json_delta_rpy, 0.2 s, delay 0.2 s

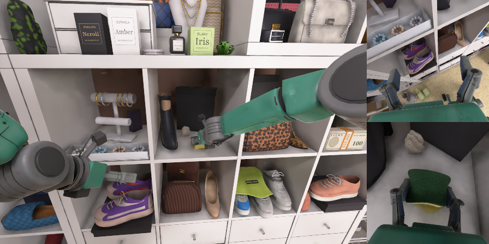R 766 -57 252, 77 16 -61, 20 -98 0, 72. L 485 217 290, 75 -13 -65, -17 -98 0, 116. Base. Head 2 20. Camera 136 5 581, 94 3 -35, 3 -100 0

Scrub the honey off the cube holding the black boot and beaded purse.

{"right": {"position": {"x": -4.5, "y": 4.9, "z": -0.8}, "grip": 0.60}, "left": {"position": {"x": 0.0, "y": -0.3, "z": 0.0}}}
